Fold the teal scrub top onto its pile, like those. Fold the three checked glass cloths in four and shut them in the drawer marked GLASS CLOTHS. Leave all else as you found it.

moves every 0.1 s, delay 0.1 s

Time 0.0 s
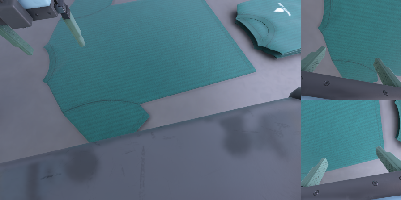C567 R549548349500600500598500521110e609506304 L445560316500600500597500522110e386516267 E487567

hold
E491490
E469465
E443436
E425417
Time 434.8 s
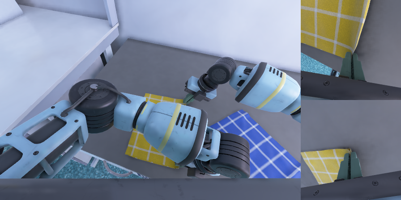C554 R543622341467594509591534475002e615567282 L526622277468594509591534475002e471560295 E500554

hold
hold
R500500500500500500510 L500500499500500500510e500504499
R501500500 L501500499e500508498
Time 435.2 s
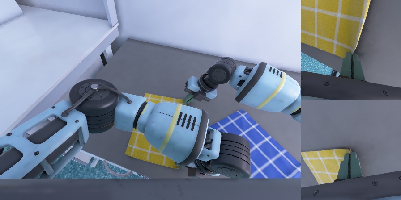C554 R543622341468594509591534475003e615567282 L526622277467594509591534475002e471561295 E500554

R501499500500500501500 L501499499e500509497
R501498500500500501505 L502498500500500501505e501508497
R502498499 Le501507497
R502499499500500500505 L502498499500500500505e500507497
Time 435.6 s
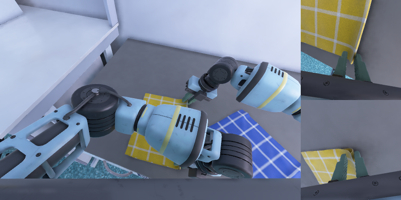C554 R544621341467594509590534475017e616567281 L526621276466594509590535475017e472564294 E500554

R502497500 L502497499e500507497
R502497500500500499503 L501497499500500500503e500506498
R502495500499500497500 L501495500499500498500e497500502
R502493499498500495500 L502493500498500494500e493493506
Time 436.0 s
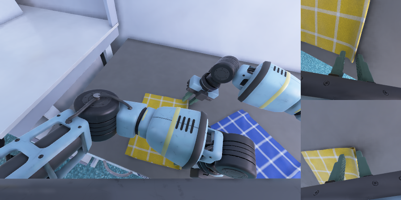C554 R545620341468594509591533475025e616566282 L527620276467594509591534475025e471566293 E500554

R502489499498500492500 L502489500498500492500e490486509
R503485499498500490505 L502485500498500491505e487481511
R506479497497500489500 L499478501497500489500e481474515
R510473495497500488503 L494472502496500488503e473475516
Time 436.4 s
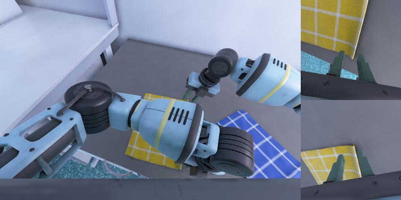C554 R546616340478597506594523474030e614563285 L528616276477597506594524474030e467561297 E500554

R514469492496500487500 L489469504496500488500e467485513
R516469490496500488500 L485470506496500488503e462492510
R515476489498499492500 L481477506497500492500
R514483489499498496500 L479485506499501496500
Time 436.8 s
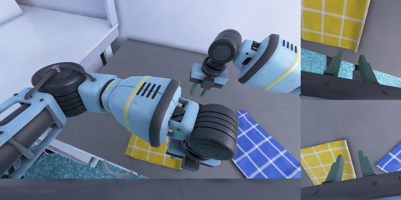C554 R552601337497600501596503473033e614553288 L522601278497600501596503474036e450553303 E500554

R514487488499498498500 L477490506500502499500
R512488487499498499503 L474492507500502500505
R511490485500498500500 L471493507500502500500
R511491484500498500500 L468493506500502500503
